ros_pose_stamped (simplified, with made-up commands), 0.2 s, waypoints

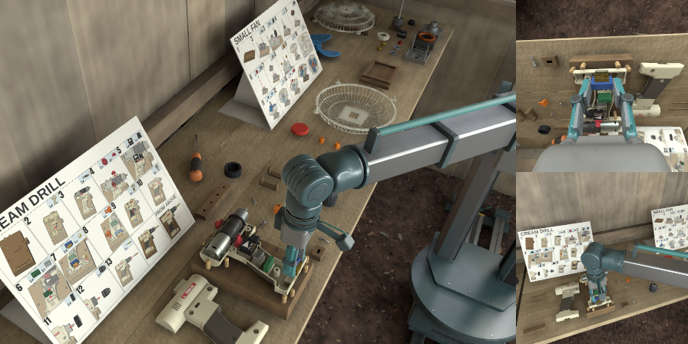R 742 -461 113, 0 0 -100, 100 0 0, 35. Base. Camera 1345 -275 920, -67 -31 -67, -46 89 5
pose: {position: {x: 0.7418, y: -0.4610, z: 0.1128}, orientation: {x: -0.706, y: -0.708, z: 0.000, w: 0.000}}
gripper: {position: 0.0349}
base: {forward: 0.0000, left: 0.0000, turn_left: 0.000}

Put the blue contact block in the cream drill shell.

pose: {position: {x: 0.7414, y: -0.4613, z: 0.1093}, orientation: {x: -0.706, y: -0.708, z: 0.000, w: 0.000}}
gripper: {position: 0.0000}
base: {forward: 0.0001, left: 0.0000, turn_left: 0.000}
